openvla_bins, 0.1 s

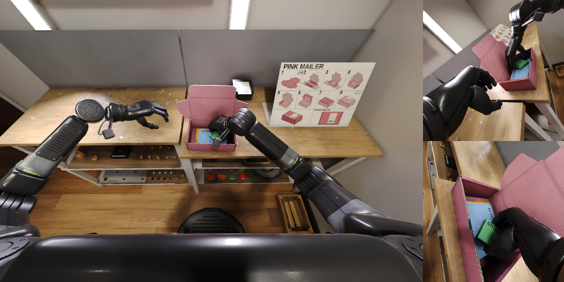R 30 -30 674, 7 45 89, -70 -62 36, 50, tips 14 12 124, 21 77 125, 4 77 126, -12 76 121, -28 73 109. L -212 -76 588, 37 34 87, -79 61 10, 36, tips 15 -21 124, 21 -72 125, 4 -72 125, -12 -73 122, -27 -75 109. Base. Head 0 54. Camera 586, 0 -56 -83

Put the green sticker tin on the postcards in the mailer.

128 128 128 128 128 128 127 128 123 128 128 131 128 128 130 128 128 130 128 128 128 128 128 128 128 128 128 128 96 128 128 128 128 128 128 128 128 128 128 128 128 128 128 128 128 128 128 128 128
